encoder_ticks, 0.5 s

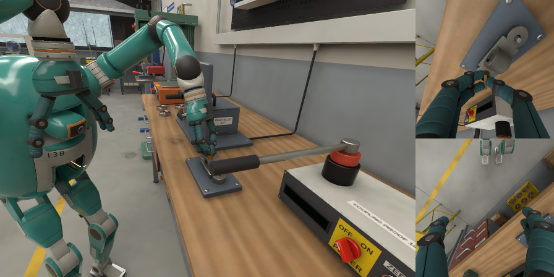R joints 126 65 -74 108 117 -97 -17, 421 -125 200, 0 0 -100, 0 100 0, 126, tips 0 -75 146, 12 74 147, -12 74 147. L joints 143 50 -126 88 -64 47 132, 623 116 107, 37 -8 -93, 21 98 -1, 0, tips 0 10 144, 12 -8 147, -12 -7 146. Torso joints 434. Camera 818 -355 375, -36 84 -41, 91 41 5
3486,2786,1202,3273,3377,941,1856,126,0,-75,146,12,74,147,-12,74,147,3670,2616,618,3047,1317,2588,3544,0,0,10,144,12,-8,147,-12,-7,146,434

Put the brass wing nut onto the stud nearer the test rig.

3484,2786,1201,3274,3376,942,1856,126,0,-75,146,12,74,147,-12,74,147,3683,2745,623,3228,1123,2634,3843,0,0,-12,132,12,13,136,-12,11,137,434
